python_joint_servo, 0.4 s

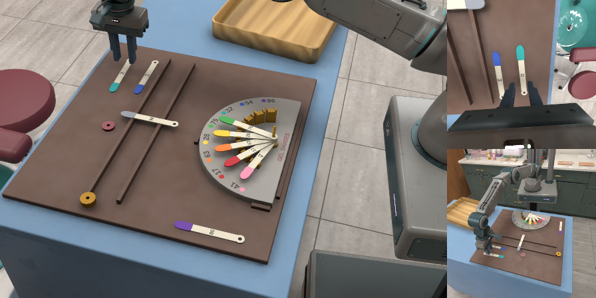R joints 18 69 10 37 -9 73 -97, 753 -188 933, 2 0 -100, 100 -10 2, 26. Torso joints 564. Camera 401 771 1657, 9 -69 -71, -99 -14 2
arm.servo_j([0.317, 1.204, 0.166, 0.650, -0.157, 1.280, -1.688])
arm.gripper.move(0.026)
torso.move(0.564)

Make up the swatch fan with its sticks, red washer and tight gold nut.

arm.servo_j([0.316, 1.203, 0.165, 0.661, -0.157, 1.266, -1.683])
